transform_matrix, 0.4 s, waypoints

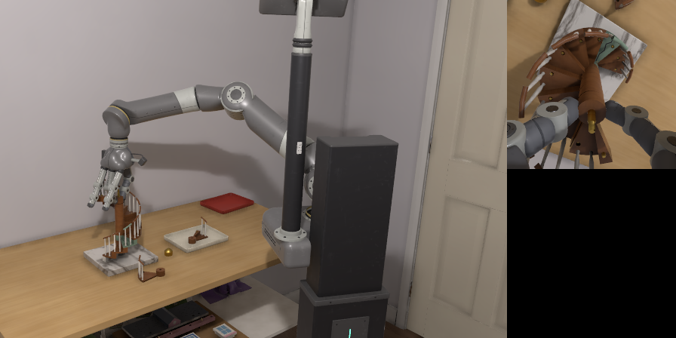R 437 600 237, 1 3 -100, -80 60 2, 21, tips 0 -23 175, 30 112 167, 0 21 177, -30 108 170. Base. Camera -1366 643 873, 92 -26 -29, -26 -96 4
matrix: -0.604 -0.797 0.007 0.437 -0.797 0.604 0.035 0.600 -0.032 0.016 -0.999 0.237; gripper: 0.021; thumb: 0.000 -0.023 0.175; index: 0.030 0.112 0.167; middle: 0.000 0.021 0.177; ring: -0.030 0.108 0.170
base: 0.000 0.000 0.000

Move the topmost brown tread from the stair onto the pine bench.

matrix: -0.602 -0.798 0.004 0.437 -0.798 0.602 0.043 0.600 -0.036 0.023 -0.999 0.287; gripper: 0.007; thumb: 0.000 -0.002 0.166; index: 0.030 0.100 0.174; middle: 0.000 -0.014 0.160; ring: -0.030 0.109 0.170
